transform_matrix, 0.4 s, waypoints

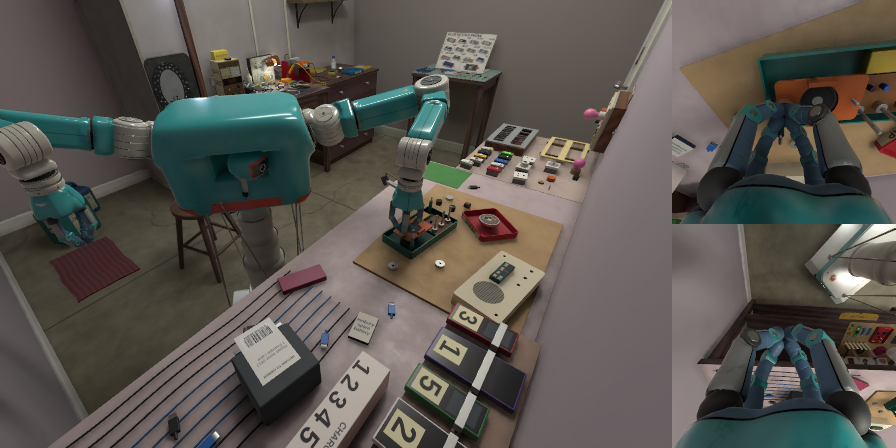R 368 -319 177, 0 1 -100, 3 100 1, 5, tips 0 -9 124, 9 0 124, 0 9 123, -9 0 123. L 357 430 77, 1 0 -100, -93 36 -1, 4, tips 0 9 123, 9 0 123, 0 -9 123, -9 0 123. Base. Camera 984 138 598, -79 13 -60, 18 98 -2
right matrix: -1.000 0.027 0.001 0.368 0.027 1.000 0.006 -0.319 -0.001 0.006 -1.000 0.177; gripper: 0.005; thumb: 0.000 -0.009 0.124; index: 0.009 0.000 0.124; middle: 0.000 0.009 0.123; ring: -0.009 0.000 0.123
left matrix: -0.362 -0.932 0.007 0.357 -0.932 0.362 -0.003 0.430 0.001 -0.008 -1.000 0.077; gripper: 0.004; thumb: 0.000 0.009 0.123; index: 0.009 0.000 0.123; middle: 0.000 -0.009 0.123; ring: -0.009 0.000 0.123
base: 0.000 0.000 0.000

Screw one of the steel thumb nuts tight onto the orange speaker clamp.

right matrix: -1.000 0.027 0.001 0.369 0.027 1.000 0.005 -0.318 0.000 0.005 -1.000 0.177; gripper: 0.004; thumb: 0.000 -0.009 0.123; index: 0.010 0.000 0.123
left matrix: 0.126 -0.992 0.004 0.357 -0.992 -0.126 -0.004 0.431 0.005 -0.004 -1.000 0.081; gripper: 0.007; thumb: 0.000 0.010 0.124; index: 0.010 0.000 0.123; middle: 0.000 -0.009 0.124
